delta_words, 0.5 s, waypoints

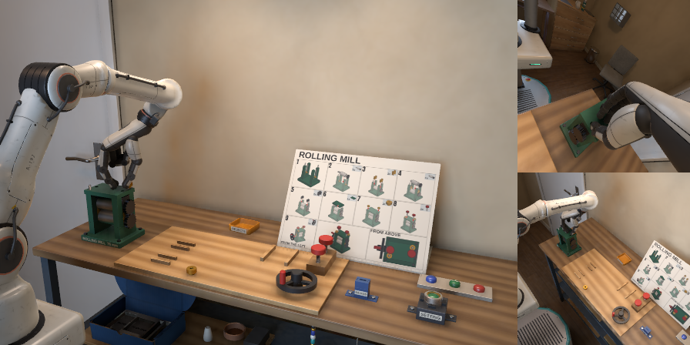R -407 429 1375, -1 100 0, -100 -1 -6, 15, tips 37 56 173, 34 92 178, 9 92 178, -14 57 93, -30 56 84. Base. Camera 609, 0 28 96, 100 0 0

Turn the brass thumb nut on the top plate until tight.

R left 25 near 11 ccw 1 open 20t462480501i500500500r500500500l500500500 B501500499
